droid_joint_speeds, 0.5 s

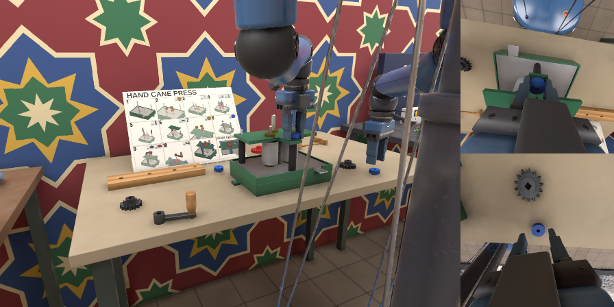R joints 27 -13 93 0 -81 -43, 310 -335 54, -1 0 -100, 26 -96 0, 46. L joints -44 2 97 0 -99 -137, 345 -42 156, 1 0 -100, 3 100 0, 31. Torso joints 845. Base. Camera -300 420 337, 88 -37 -29, -39 -92 -2

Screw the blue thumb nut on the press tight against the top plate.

[0.00, 0.00, 0.00, 0.00, 0.00, 0.00, 0.51, 0.00, 0.00, 0.00, 0.00, 0.00, -0.43, 0.56, 0.000, 0.000, 0.000, 0.000]
